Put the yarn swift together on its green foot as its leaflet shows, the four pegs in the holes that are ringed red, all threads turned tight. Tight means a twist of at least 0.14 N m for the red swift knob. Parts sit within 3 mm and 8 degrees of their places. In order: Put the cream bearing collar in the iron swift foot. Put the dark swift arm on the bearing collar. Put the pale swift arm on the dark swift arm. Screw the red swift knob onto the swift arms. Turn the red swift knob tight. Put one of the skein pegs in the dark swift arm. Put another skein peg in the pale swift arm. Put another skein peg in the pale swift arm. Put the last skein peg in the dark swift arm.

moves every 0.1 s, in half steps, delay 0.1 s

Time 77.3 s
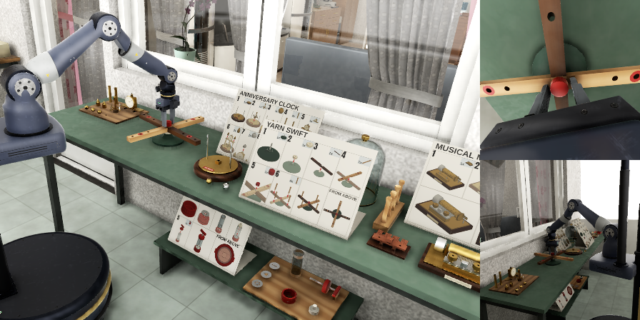C527 R431682694500600500546500589042e379571654

R500500497500380500500
R500500497500388500480
R498500499500430500500
hold
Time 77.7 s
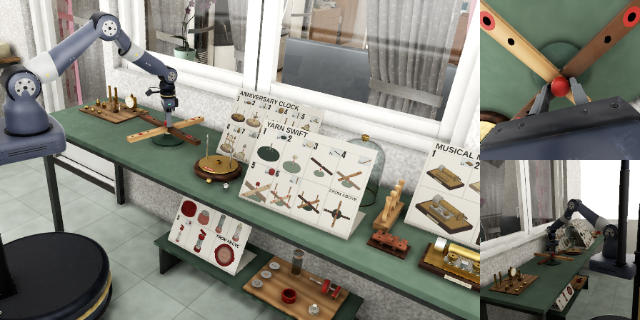C527 R431682694500600500465500594036e379571654

R500500497500496500500
R500500497500508500500
R500500497500550500500
R500500497500594500500
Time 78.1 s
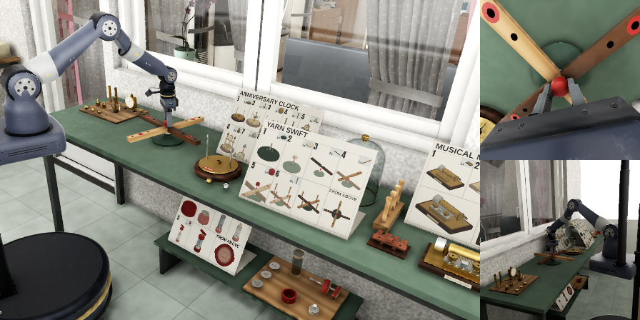C527 R431682694500600500467500594033e379571654

R500500497500616500500
R498502499501620498500
R500502500501620498500
R500502500500618500500
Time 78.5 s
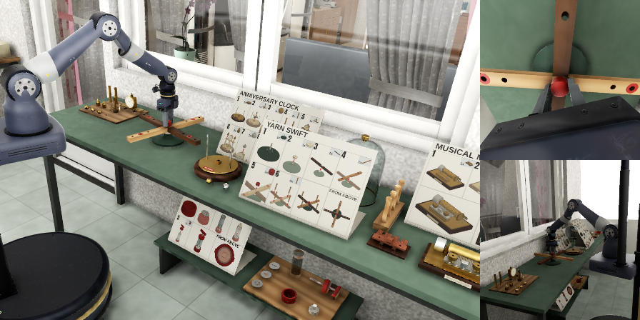C527 R431682694500600500549500587033e379571654

R500502500501618498500
R500502500501618498500
R500502500501620498500
R500502500500620497500
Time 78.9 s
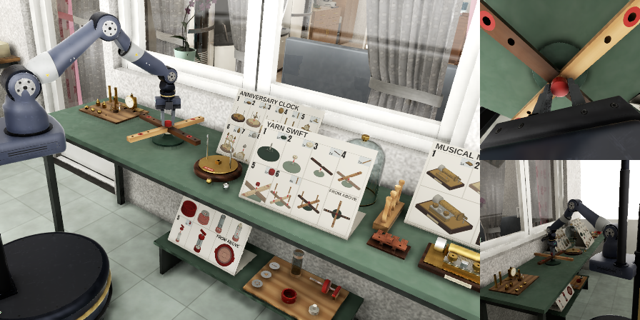C527 R431682694500600500599500517033e379571654

R502502501500620497500
R502502501500618497500
R503502500500620497500
R503502500500618497500
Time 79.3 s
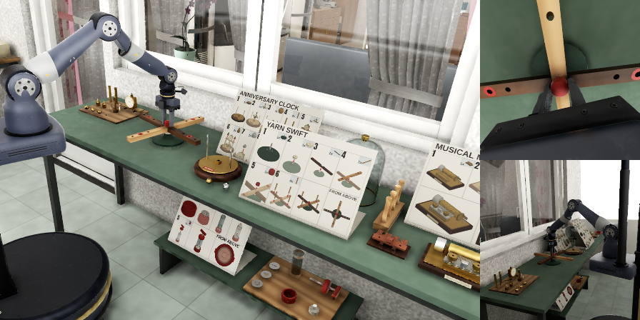C527 R431682694499600500576500434033e379572654

R503502500500620497500
R503502500500618497500
R503502500500618497500
R503502500500620497500
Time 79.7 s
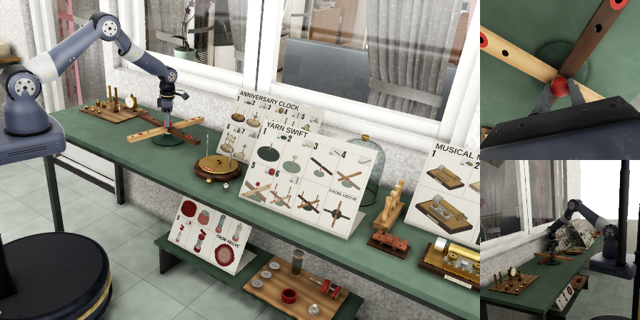C527 R431682694499600501497501400033e379572654

R504502498497620498500
R504502498498618499500
R502502497498618499500
R502502497498618499500
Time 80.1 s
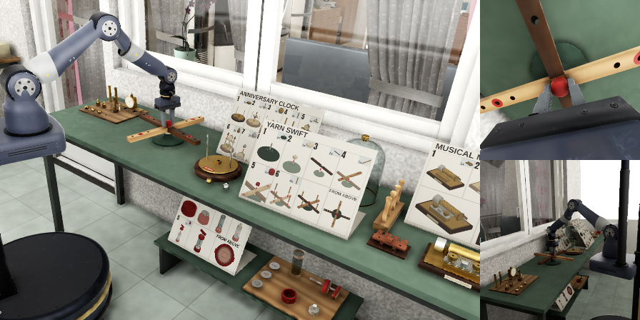C527 R431682694500600500420500440033e379571654

R502502497498620499500
R502502497498620499500
R502502497498618499500
R501502498498610499510
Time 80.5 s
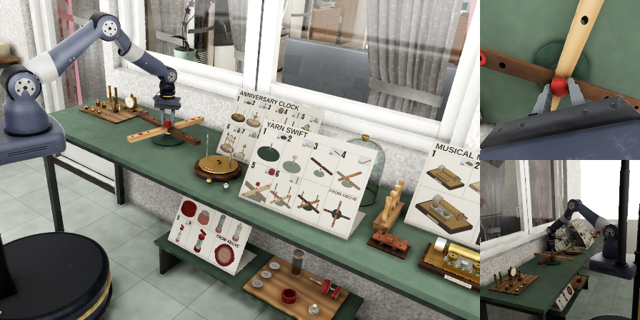C527 R431682694500600500403500524033e379572654

R500502497498570499500
R500502497500526500500
R500500497500504500500
hold
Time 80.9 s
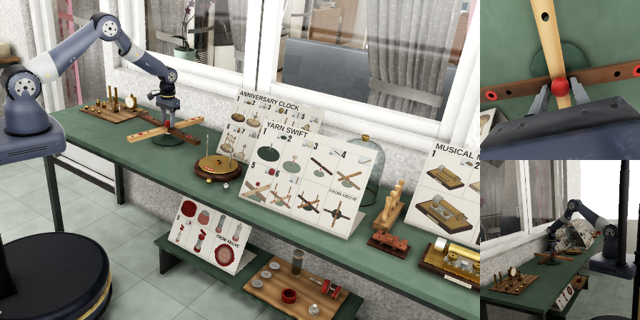C527 R431683694500600500422500562043e379572654

hold
hold
R498502499500450500500
R498502499500400500500
R498500499500382500500
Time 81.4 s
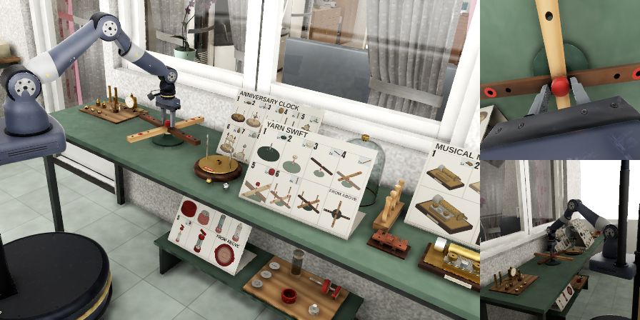C527 R431682694500600500413500550043e379572654

R498500499500382500500
R498500499500380500500
R498500499500380500500
R498500499499382502500
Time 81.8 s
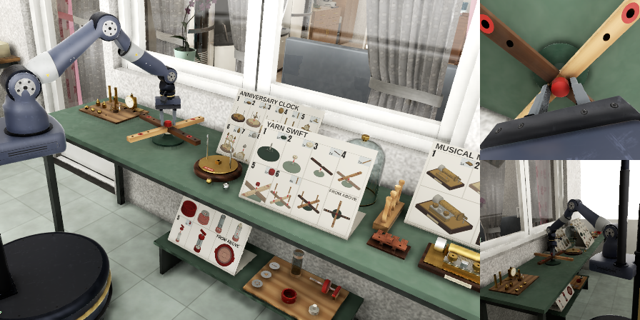C527 R431682694501600500407500465043e379571654

R500502497499380502500
R500502497500380500500
R498500499500380500500
R498500499499380502500
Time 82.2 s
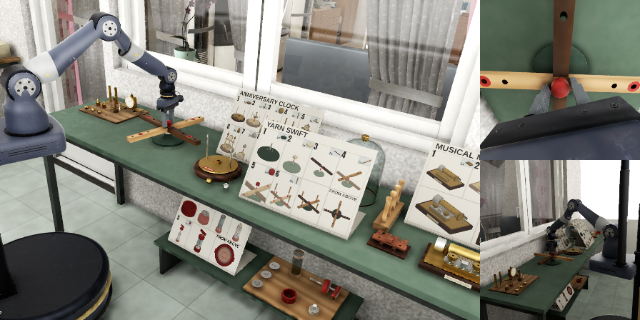C527 R431683694501600500468500405043e379571654

R498500499499382502500
R500500497502382501500
R498500499502380501500
R498502499500380500500
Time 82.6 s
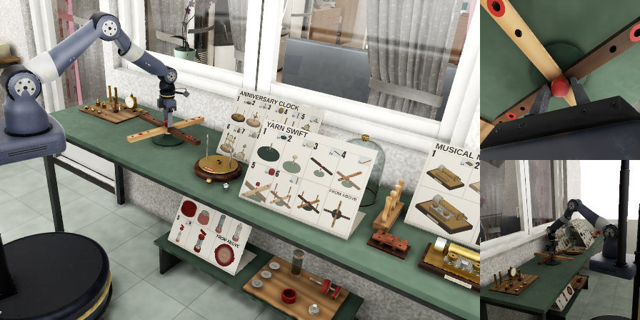C527 R431682694500600500554500416043e379571654

R500502500500382500500
R498500499500382500500
R500500497500380500500
R498500499500382500500
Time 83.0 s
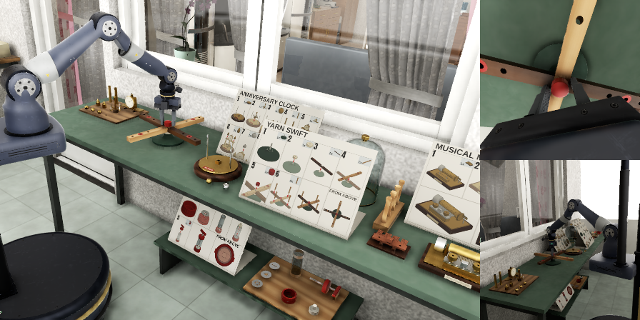C527 R431682694500600500599500489043e379571654

R498500499500382500500
R498500499500380500500
R500500497500380500500
R500502497500382500500
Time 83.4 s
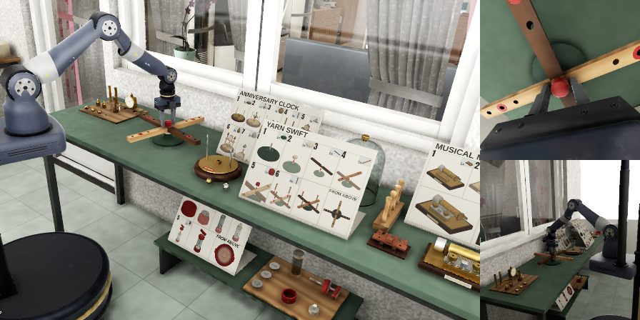C527 R431682694500600500571500571043e379571654

R498502499500380500500
R498500499500380500500
R500500500500388500479
R500500500500430500500
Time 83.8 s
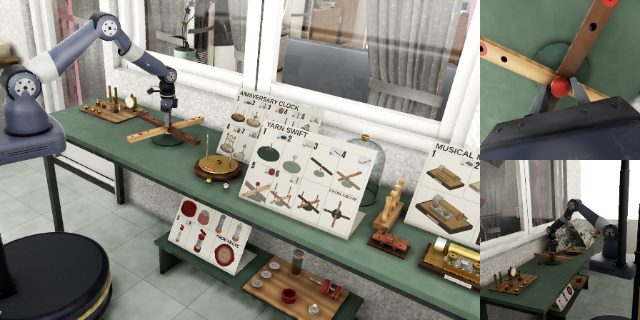C527 R431682694500600500490500599043e379571654

R498502499500476500500
hold
R498500499500508500500
R498500499500550500500
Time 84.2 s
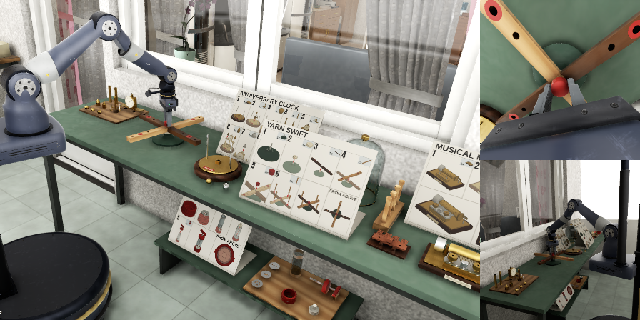C527 R431682694500600500460500591032e379571654

R498500499501594498500
R498500499501616498500
R498500499500620500500
R498500499500620500500
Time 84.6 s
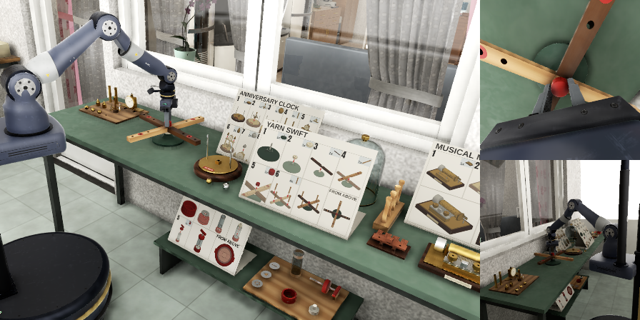C527 R431682694500600500516500599032e379571654

R498502499501618498500
R498502499501620498500
R498502499501620498500
R498502499501618498500
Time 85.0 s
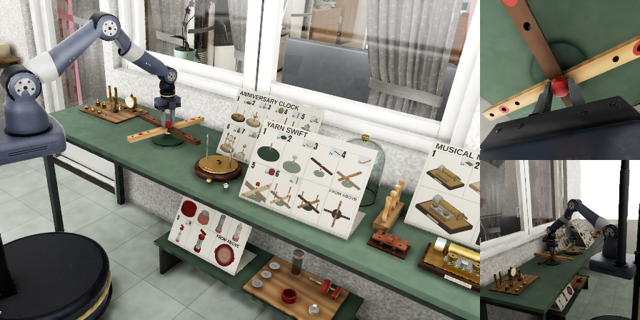C527 R431682694500600500587500549032e379571654

R498502499500620497500
R498502499498618499500
R498502499501618498500
R498502499500618497500
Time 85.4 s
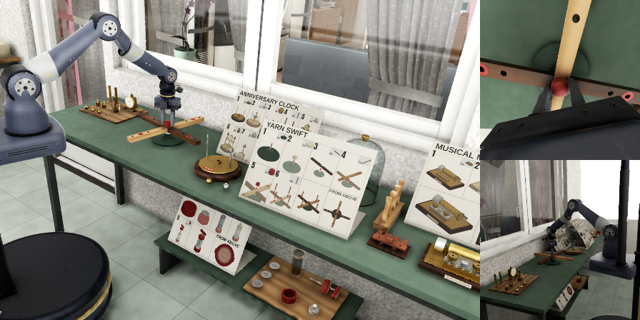C527 R431682694500600500593500463032e379571654

R498502499498620499500
R498502499500622500500
R498502499500622500500
R498502499498620499500
